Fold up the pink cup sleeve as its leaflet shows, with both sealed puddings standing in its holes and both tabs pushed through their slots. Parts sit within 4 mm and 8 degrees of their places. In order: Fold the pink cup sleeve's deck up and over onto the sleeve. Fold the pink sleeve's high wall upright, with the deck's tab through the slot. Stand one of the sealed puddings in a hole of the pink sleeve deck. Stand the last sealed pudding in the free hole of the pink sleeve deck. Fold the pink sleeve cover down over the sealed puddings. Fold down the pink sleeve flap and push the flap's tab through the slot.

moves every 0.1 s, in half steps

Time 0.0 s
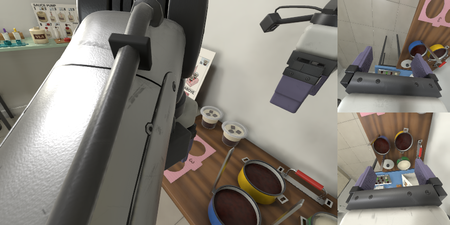C537 R559533311500600500578500562094e628516278 L497551283500600500578500562094e489528205

hold
Le487500501
Le469498504
Le458496505
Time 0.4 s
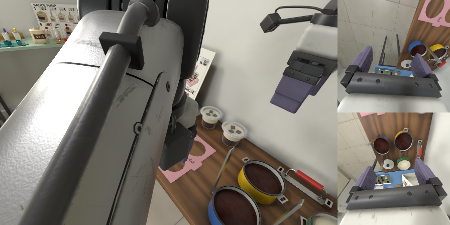C537 R559533311500600500578500562094e628516278 L497551283500600500578500562094e487528205

hold
hold
hold
hold
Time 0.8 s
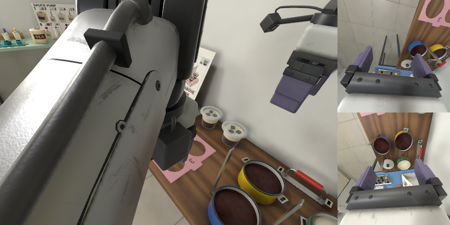C537 R559533311500600500578500562094e628516278 L497551283500600500578500562094e483528205

B502500496
B506500490
B511500482
B516500475
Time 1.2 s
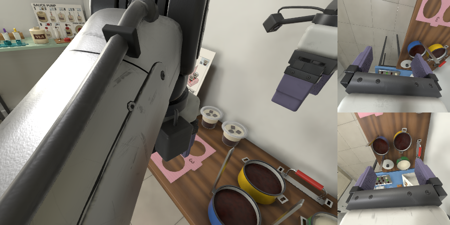C537 R561533313500600500580500560094e629516277 L499551287500600500580500560094e482528209

B520501468
B524501461
B529502455
B534503448
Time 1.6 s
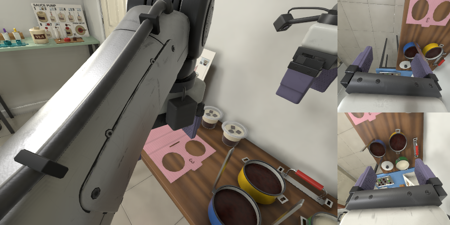C537 R568533318500600500587500550094e630516275 L502551299500600500587500550094e477528223

B539505442
B543507437
B547511433
B552514428
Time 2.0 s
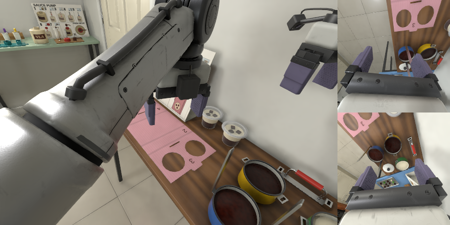C537 R575533325500600500594500533094e630516271 L508551319500600500594500533094e470528247

B555517424
B558522421
B559527418
B560531415
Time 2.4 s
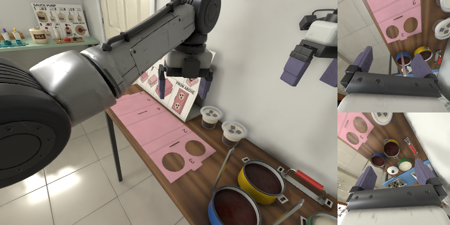C537 R580533331500600500599500510094e622516266 L513551340500600500599500510094e461528279

B560536413
B559541413
B557545412
B555548411
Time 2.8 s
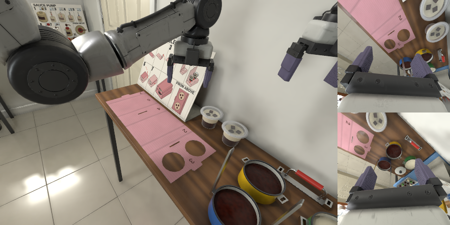C537 R581533333500600500599500485094e606516260 L518551359500600500599500485094e453528313

B550551413
B546553414
B541554415
B536554418
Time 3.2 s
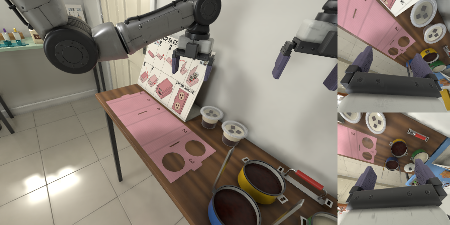C537 R576533331500600500592500461094e582516255 L522551372500600500592500461094e448528344

B531553421
B525551425
B521549428
B517545433
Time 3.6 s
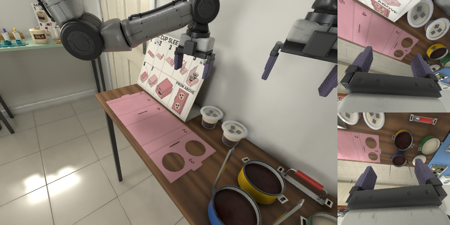C537 R567533326500600500581500442094e557516251 L523551377500600500581500442094e445528368

B513541439
B509537445
B507533450
B505529456
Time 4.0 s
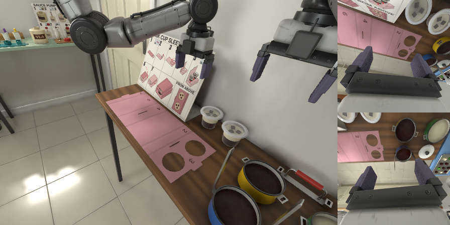C537 R559533321500600500572500431094e536516248 L523551378500600500572500431094e445528382

B503524462
B502519469
B502514476
B501510484
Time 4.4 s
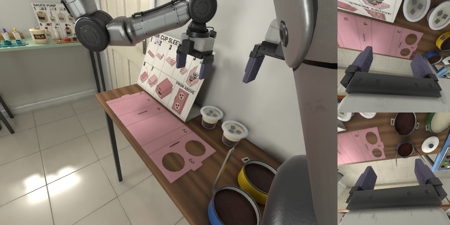C537 R553533317500600500565500424094e523516247 L523551378500600500565500424094e445528388

B500506491
hold
hold
hold
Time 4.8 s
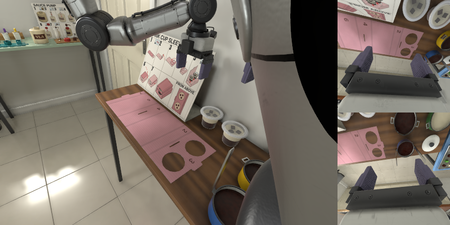C537 R553533316500600500564500423094e521516247 L523551377500600500564500423094e445528390

hold
hold
hold
R485516515500484500468e517484489 L476514517500514500468
R468532528500470500500e535470481 L452528535500530500500
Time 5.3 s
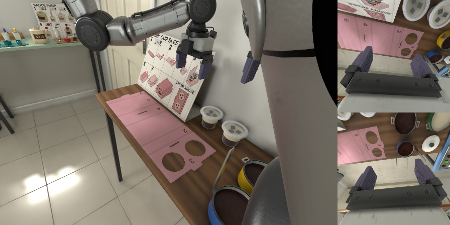C537 R552534317500600500567500426094e522515246 L522552378500600500561500421094e444528391

R458540536500462500500e544468485 L435536548500538500500
R458542534500462500500e544474495 L435536548500540500500
R460540534502462500500e527490508 L437536548500540500500
R458540534502460502500 L435536548500540500500
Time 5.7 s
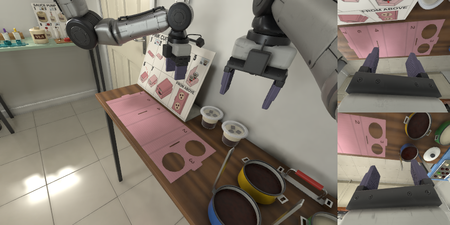C537 R543543324501600500584499446072e530510245 L508560388500600500537500407062e429530403

R456540536502460502500 L435536548500538500500
R460540536500462500500 L437536548500538502500
R460540534500462500500 L437536548500538502500
R460540533500462500500 L437536546500540500500
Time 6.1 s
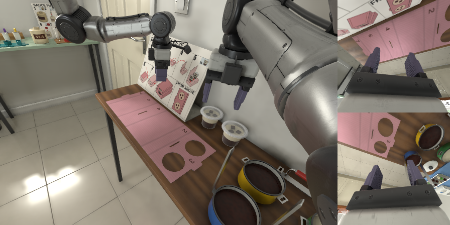C537 R535551332500600500596500472062e530514251 L495567398500600500510500400062e415528415

R463544529500462500500 L435536546500540500500
R468548526500462500500 L435536548500538500500
R475550519500462500500 L437536548500538500500
R479554512502462500500 L435536546500540500500
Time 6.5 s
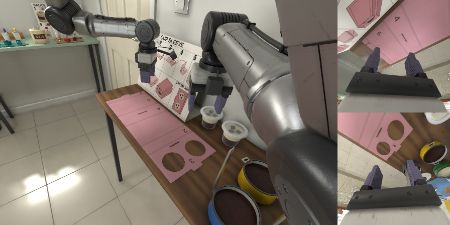C537 R528560337500600500600500496062e529516255 L483574407500600500485500401062e402523425

R487558505502462500500 L435536546500540500500
R490562500500462500500e491506504 L437536548500538500500
R494564499500462500500e491506504 L437536548500538500500
R495566497500462500500e497504505 L437536548500538500500
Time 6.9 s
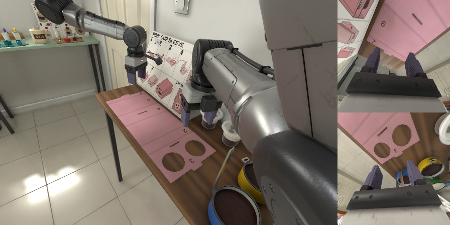C537 R526572338500600500597500524062e528517257 L470581416500600500457500410062e390516433

R497566495500462500500 L435536548500540500500
R497564495500462500500 L437534546500538500500
R497564495500462500500 L437536546500538500500
R497566495500464500500 L442542541500536500500
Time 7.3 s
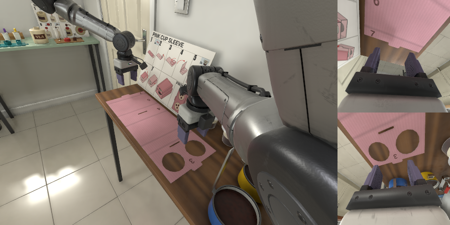C537 R525588337500600500585500553062e529518259 L455590427500600500431500427062e382508439

R499576494500476500500 L457560532500528500500
R504582493500490500500 L474574519500516500500
R506568491 L489568506
R506546493 L498548500
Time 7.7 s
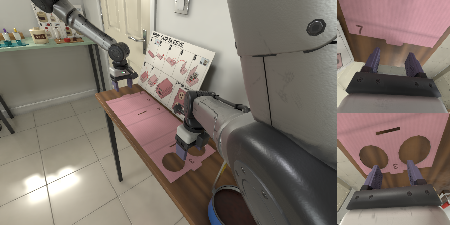C537 R525603335500600499578500562062e527521263 L448603432500600500422500438062e382509438

R502522498502500500500 L500524500500500500500
R500508500
hold
hold
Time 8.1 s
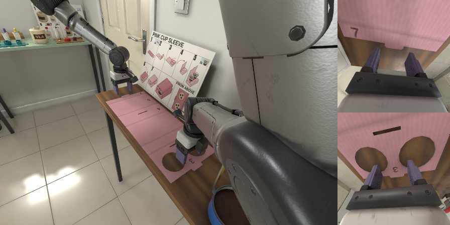C537 R525606335500600500578500562062e526521263 L448606432500600500422500438062e383510437

hold
L502508500500500500490
L504518501
L504520501
L502516500
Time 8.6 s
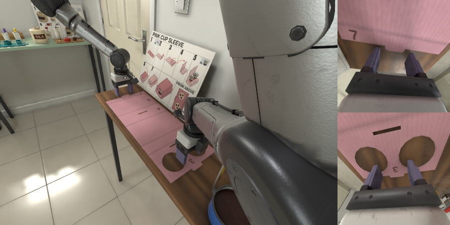C537 R525606335500600500578500562062e526521263 L449609432500600500422500438058e385512436

L500510500
L500508500
hold
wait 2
L500500500500500500478
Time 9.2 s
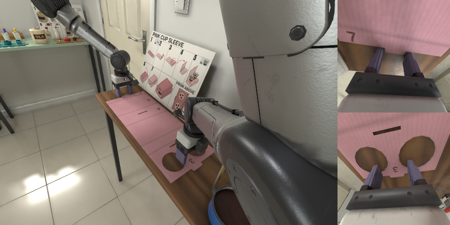C537 R525606335500600500578500562062e526521263 L449611432500600500422500438052e386512436

hold
hold
hold
L498500500
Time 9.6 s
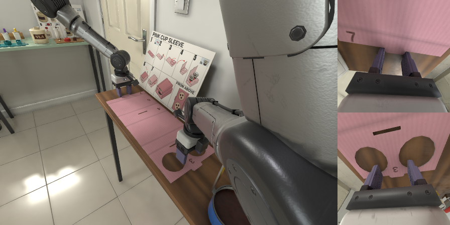C537 R525606335500600500578500562062e526521263 L449611432500600500422500438043e386512436

hold
L498500502
L491498512
R500502500500500500494 L481496524
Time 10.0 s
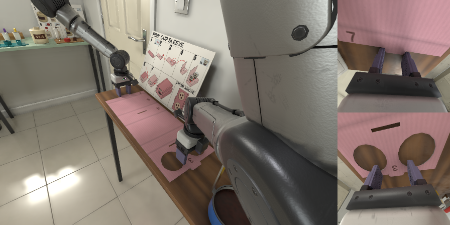C537 R525606335500600500578500562062e526521263 L448610434500600500422500438043e385512436

R502506500 L472496537
R504510499498498500500 L467500542
R507512497 L469502538
R502512498 L478502528
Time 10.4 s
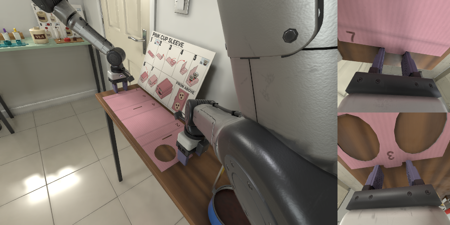C537 R526608335500600499578500563056e526521264 L441610441500600500422500438043e382508439

R500512500 L489502514
R500512500
R502510498
R500506500 L500500500
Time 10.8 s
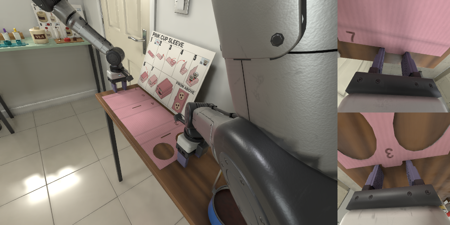C537 R526611335500600500578500563056e526522265 L441610442500600500422500438043e382508439

R500504500 L500500500
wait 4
R498502498
R498500498500502500474
hold
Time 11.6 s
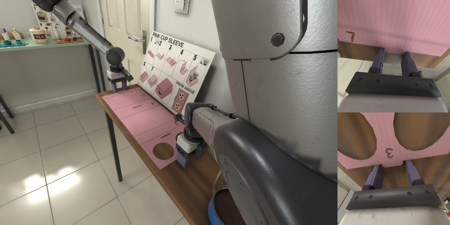C537 R526611335500600500578500562056e526522265 L440611443500600500422500438043e381508439

hold
hold
hold
hold
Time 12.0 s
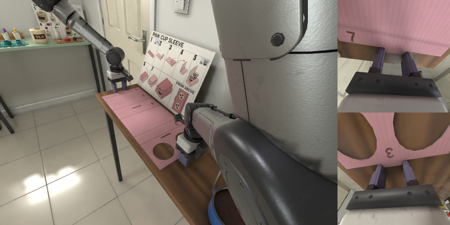C537 R526611335500600500578500562042e525522265 L440610443500600500422500438043e381508439

R500496500498500498500
R500482502488500491500
R500468502479500483500
R497452505474500478500
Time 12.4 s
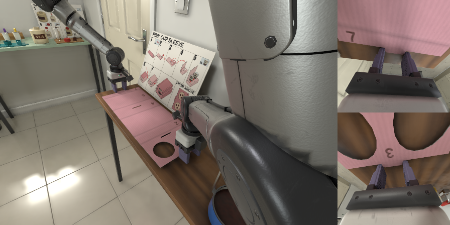C537 R526606335508599490578500562042e525522266 L440610443500600500422500438043e381508439

R494440509470500477500
R489430514472500480500 L500500500500500500500
R483422523477500483500
R473418529484500488500
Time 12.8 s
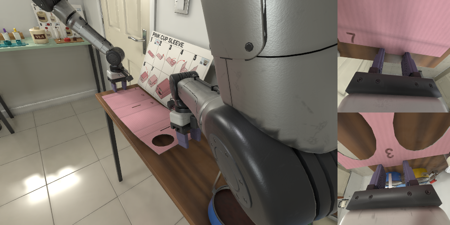C537 R524591338522593472578500562042e526524272 L440610443500600501422500438043e381508439

R467418540
R458420552
R450422563503500503500
R444432570
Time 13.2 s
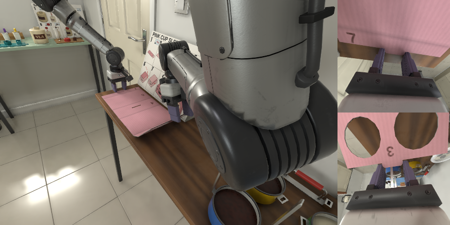C537 R515574348523593471578500562043e524526281 L440611443500600500422500438043e381508439

R442444573505500505500e492508576
R439458577507500506500e508496586 L503500497
R438470579507498506500e512492590
R436486580505498505500e488498587
